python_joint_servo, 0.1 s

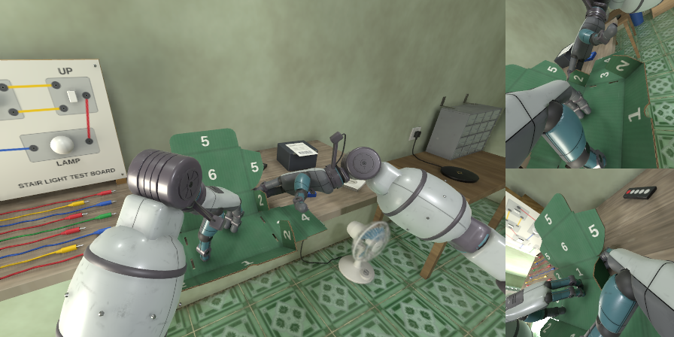R joints 118 47 -52 91 109 -62 67, 880 -101 889, -28 91 -29, 90 15 -41, 119, tips 21 -45 130, 29 161 128, 6 160 132. L joints 112 17 -29 94 59 -101 -10, 875 31 844, 11 3 -99, -55 83 -3, 82, tips 23 -6 153, 29 -108 155, 6 -108 154. Torso joints 96. Base. Camera 454 161 1250, 79 -40 -46, -44 -90 2
right.servo_j([2.058, 0.822, -0.901, 1.588, 1.904, -1.077, 1.165])
right.gripper.move(0.119)
right.move_thumb(0.021, -0.045, 0.130)
right.move_index(0.029, 0.161, 0.128)
right.move_middle(0.006, 0.160, 0.132)
left.servo_j([1.959, 0.297, -0.505, 1.641, 1.021, -1.766, -0.168])
left.gripper.move(0.082)
left.move_thumb(0.023, -0.006, 0.153)
left.move_index(0.029, -0.108, 0.155)
left.move_middle(0.006, -0.108, 0.154)
torso.move(0.096)
base.move(0.000, 0.000, 0.000)

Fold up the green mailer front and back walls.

right.servo_j([1.970, 0.840, -0.837, 1.636, 1.886, -1.005, 0.881])
right.move_thumb(0.022, -0.045, 0.130)
right.move_index(0.034, 0.154, 0.134)
left.servo_j([1.960, 0.296, -0.526, 1.629, 1.011, -1.778, -0.175])
left.gripper.move(0.080)
left.move_thumb(0.021, -0.008, 0.153)
left.move_index(0.030, -0.108, 0.155)
